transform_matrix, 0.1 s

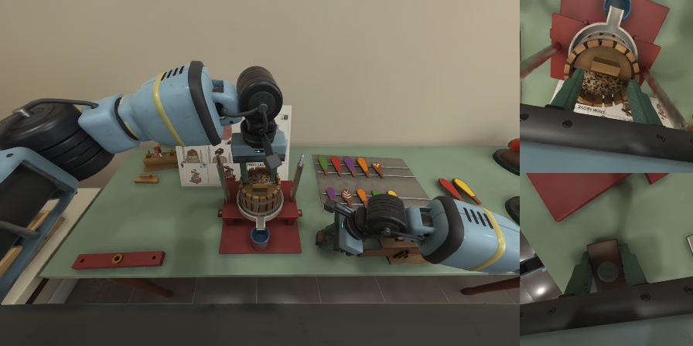R 379 -198 18, 11 35 -93, 95 -30 0, 35. L 464 2 216, 1 0 -100, -5 100 0, 58. Base. Head 0 48. Camera 174 0 551, 67 0 -74, 0 -100 0
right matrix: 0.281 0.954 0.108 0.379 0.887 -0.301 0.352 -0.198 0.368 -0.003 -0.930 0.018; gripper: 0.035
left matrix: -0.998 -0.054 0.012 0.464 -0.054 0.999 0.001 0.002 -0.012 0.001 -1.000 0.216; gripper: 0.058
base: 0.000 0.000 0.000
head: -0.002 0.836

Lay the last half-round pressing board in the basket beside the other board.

right matrix: 0.281 0.953 0.108 0.379 0.887 -0.301 0.351 -0.198 0.367 -0.003 -0.930 0.018; gripper: 0.025
left matrix: -0.974 -0.226 0.033 0.495 -0.226 0.974 0.005 0.018 -0.033 -0.003 -0.999 0.237
